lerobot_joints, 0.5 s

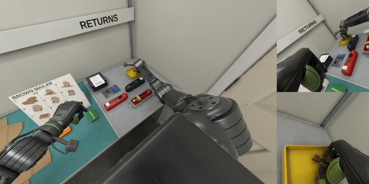R joints 39 25 -8 54 -3 -52 39, 648 -484 8, 16 -11 -98, 76 -62 19, 18, tips 16 24 106, 17 70 108, 6 44 73, -10 40 63, -21 39 58. L joints 45 45 -62 136 23 -52 44, 406 15 180, 33 -35 -88, -63 61 -48, 0, tips 21 -44 80, 17 -47 124, 6 -44 74, -10 -40 66, -22 -38 60. Torso joints 451. Base. Head -39 52. Camera 82 -48 594, 48 -39 -78, -62 -78 0
{"right_j1.pos": 39.5, "right_j2.pos": 25.5, "right_j3.pos": -7.5, "right_j4.pos": 53.7, "right_j5.pos": -2.9, "right_j6.pos": -52.4, "right_j7.pos": 38.9, "right_grip.pos": 19, "right_thumb_x.pos": 16.4, "right_thumb_y.pos": 23.7, "right_thumb_z.pos": 106.4, "right_index_x.pos": 16.9, "right_index_y.pos": 70.1, "right_index_z.pos": 107.6, "right_middle_x.pos": 6.4, "right_middle_y.pos": 43.5, "right_middle_z.pos": 73.2, "right_ring_x.pos": -10.1, "right_ring_y.pos": 39.9, "right_ring_z.pos": 63.4, "right_little_x.pos": -21.2, "right_little_y.pos": 39.4, "right_little_z.pos": 57.9, "left_j1.pos": 44.6, "left_j2.pos": 45.4, "left_j3.pos": -62.1, "left_j4.pos": 136.3, "left_j5.pos": 22.6, "left_j6.pos": -52.4, "left_j7.pos": 44.1, "left_grip.pos": 0, "left_thumb_x.pos": 21.0, "left_thumb_y.pos": -43.8, "left_thumb_z.pos": 80.4, "left_index_x.pos": 17.3, "left_index_y.pos": -47.4, "left_index_z.pos": 124.4, "left_middle_x.pos": 6.1, "left_middle_y.pos": -43.5, "left_middle_z.pos": 74.1, "left_ring_x.pos": -10.1, "left_ring_y.pos": -40.2, "left_ring_z.pos": 66.1, "left_little_x.pos": -22.1, "left_little_y.pos": -38.5, "left_little_z.pos": 59.9, "t1.pos": 451.5, "forward.pos": 0.0, "left.pos": 0.0, "turn_left.pos": 0.0, "pan.pos": -38.5, "tilt.pos": 51.6}

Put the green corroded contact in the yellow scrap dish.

{"right_j1.pos": 39.6, "right_j2.pos": 28.0, "right_j3.pos": -5.8, "right_j4.pos": 66.0, "right_j5.pos": 1.0, "right_j6.pos": -64.6, "right_j7.pos": 34.7, "right_grip.pos": 19, "right_thumb_x.pos": 16.4, "right_thumb_y.pos": 23.8, "right_thumb_z.pos": 106.3, "right_index_x.pos": 17.1, "right_index_y.pos": 70.5, "right_index_z.pos": 107.6, "right_middle_x.pos": 6.4, "right_middle_y.pos": 43.5, "right_middle_z.pos": 73.7, "right_ring_x.pos": -10.1, "right_ring_y.pos": 39.9, "right_ring_z.pos": 65.4, "right_little_x.pos": -20.8, "right_little_y.pos": 39.3, "right_little_z.pos": 59.1, "left_j1.pos": 44.6, "left_j2.pos": 45.4, "left_j3.pos": -62.1, "left_j4.pos": 136.3, "left_j5.pos": 22.6, "left_j6.pos": -52.5, "left_j7.pos": 44.1, "left_grip.pos": 0, "left_thumb_x.pos": 21.2, "left_thumb_y.pos": -44.3, "left_thumb_z.pos": 80.5, "left_index_x.pos": 17.0, "left_index_y.pos": -48.1, "left_index_z.pos": 124.9, "left_middle_x.pos": 6.0, "left_middle_y.pos": -43.3, "left_middle_z.pos": 74.3, "left_ring_x.pos": -10.1, "left_ring_y.pos": -40.3, "left_ring_z.pos": 66.0, "left_little_x.pos": -22.3, "left_little_y.pos": -39.0, "left_little_z.pos": 60.7, "t1.pos": 451.5, "forward.pos": 0.0, "left.pos": 0.0, "turn_left.pos": 0.0, "pan.pos": -38.5, "tilt.pos": 51.6}
